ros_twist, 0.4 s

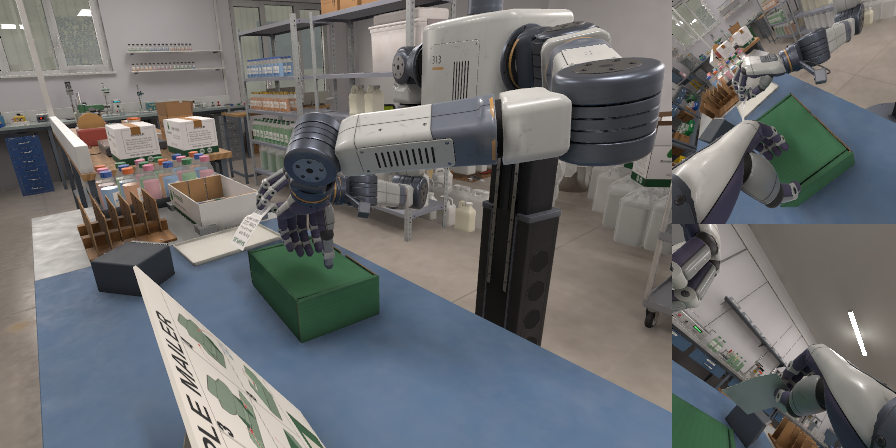R 557 -50 174, 87 -19 -45, 47 7 88, 0, tips 15 40 123, 21 51 125, 4 51 125, -12 46 121, -27 49 109. L 519 166 142, -10 1 -99, 2 100 0, 47, tips 15 -16 124, 21 -78 125, 4 -78 126, -12 -78 122, -28 -80 109. Base. Camera 743 761 428, -37 -86 -35, -91 41 -5

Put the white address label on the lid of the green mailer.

right_twist: {linear: {x: -0.124, y: 0.155, z: -0.014}, angular: {x: -0.08, y: -0.03, z: -0.28}}
right_gripper: {position: 0.000}
right_thumb: {thumb_x: 0.000, thumb_y: 0.000, thumb_z: 0.000}
right_index: {index_x: 0.000, index_y: 0.000, index_z: 0.000}
right_middle: {middle_x: 0.000, middle_y: 0.000, middle_z: 0.000}
right_ring: {ring_x: 0.000, ring_y: 0.000, ring_z: 0.000}
right_little: {little_x: 0.000, little_y: 0.000, little_z: 0.000}
left_twist: {linear: {x: 0.000, y: 0.000, z: 0.000}, angular: {x: 0.00, y: 0.00, z: 0.00}}
left_gripper: {position: 0.047}
left_thumb: {thumb_x: 0.000, thumb_y: 0.000, thumb_z: 0.000}
left_index: {index_x: 0.000, index_y: 0.000, index_z: 0.000}
left_middle: {middle_x: 0.000, middle_y: 0.000, middle_z: 0.000}
left_ring: {ring_x: 0.000, ring_y: 0.000, ring_z: 0.000}
left_little: {little_x: 0.000, little_y: 0.000, little_z: 0.000}
cmd_vel: {linear: {x: 0.000, y: 0.000}, angular: {z: 0.000}}
